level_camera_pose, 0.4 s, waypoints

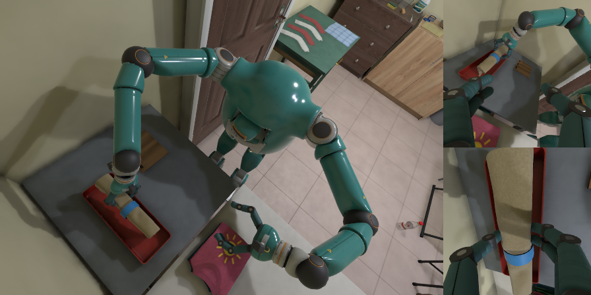R -202 809 202, -20 96 -21, 63 29 71, 43, tips 0 -32 145, 12 28 147, -12 29 147. L 145 617 100, -74 43 51, 37 -38 85, 80, tips 0 49 146, 12 -48 147, -12 -48 147. Base. Camera 924, 17 86 48, 98 -20 0
R449702300480596479563529571043t500500500i500500500m500500500 L536654275426543551537462585080t500500500i500500500m500500500 B500500500

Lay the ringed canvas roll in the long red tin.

R451711300480596478563530571029t500535486i500473490m500472490 L536654275426543551537462585081
